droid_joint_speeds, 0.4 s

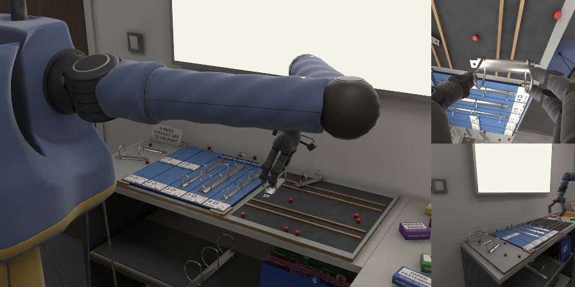R joints 107 83 -110 123 -70 10 -52, 569 -451 933, 9 31 -95, -99 -4 -11, 79, tips 0 -51 177, 15 50 178, -15 51 178. Torso joints 684. Base. Camera -736 -1113 1599, 77 52 -36, 56 -83 -1

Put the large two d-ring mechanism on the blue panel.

[0.04, -0.22, -0.05, 0.19, 0.14, -0.09, 0.43, 0.58, 0.000, 0.000, 0.000, 0.000, 0.000, 0.000, 0.000, 0.000, 0.000, 0.003, 0.000, 0.000, 0.000]
